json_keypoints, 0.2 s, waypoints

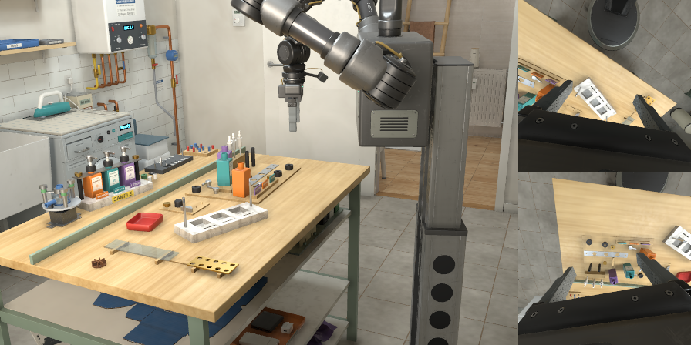R 355 -497 414, 0 0 -100, 0 100 0, 110. L 316 -22 335, 0 0 -100, 0 100 0, 110. Base. Camera 179 1630 709, 14 -94 -30, -99 -14 -3
{"right": {"points": [355.4, -496.8, 534.0, 355.4, -561.7, 414.0, 355.4, -431.7, 414.1]}, "left": {"points": [315.9, -22.1, 455.3, 315.9, 43.0, 335.4, 316.0, -87.0, 335.3]}, "base": [0.0, 0.0, 0.000]}

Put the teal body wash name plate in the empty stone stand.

{"right": {"points": [352.3, -502.4, 531.8, 352.1, -566.3, 411.2, 353.3, -436.3, 412.4]}, "left": {"points": [316.5, -21.7, 455.2, 316.5, 43.3, 335.2, 316.5, -86.7, 335.1]}}
